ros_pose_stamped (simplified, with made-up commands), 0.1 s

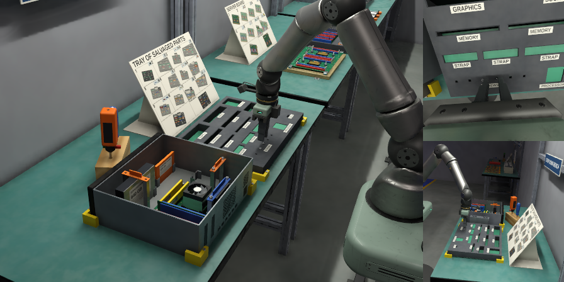R 478 -206 78, 0 0 -100, -2 -100 0, 21. Base. Camera 89 1099 800, 35 -80 -49, -91 -42 3
pose: {position: {x: 0.4782, y: -0.2063, z: 0.0783}, orientation: {x: 1.000, y: -0.011, z: 0.002, w: 0.001}}
gripper: {position: 0.0209}
base: {forward: 0.0000, left: 0.0000, turn_left: 0.000}

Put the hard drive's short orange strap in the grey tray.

pose: {position: {x: 0.4956, y: -0.1720, z: 0.0991}, orientation: {x: 1.000, y: -0.010, z: -0.002, w: 0.001}}
gripper: {position: 0.0179}
base: {forward: 0.0000, left: -0.0001, turn_left: 0.000}
